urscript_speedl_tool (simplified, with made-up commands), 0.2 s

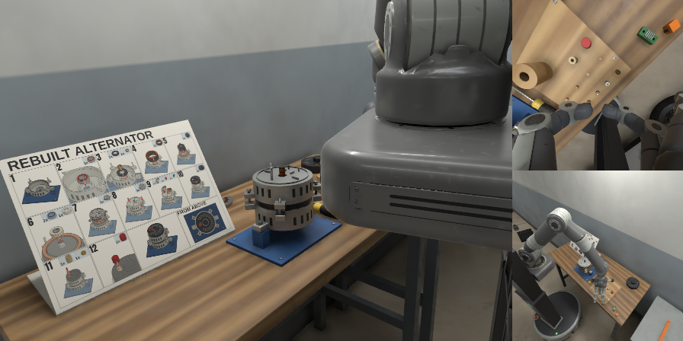R 317 328 986, -1 100 -1, 99 0 -10, 14, tips 0 -20 158, 30 125 156, 0 17 161, -30 125 157. Base. Camera 433, -2 31 95, 100 7 0

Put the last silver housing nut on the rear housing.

speedl(in_tool([0.055, 0.091, 0.110, -0.01, 0.00, 0.48]), a=5)
rq_move(232)
set_thumb([0.000, 0.000, 0.000])
set_index([0.000, 0.000, 0.000])
set_middle([0.000, 0.000, 0.000])
set_ring([0.000, 0.000, 0.000])
set_base([0.000, 0.000, 0.00])
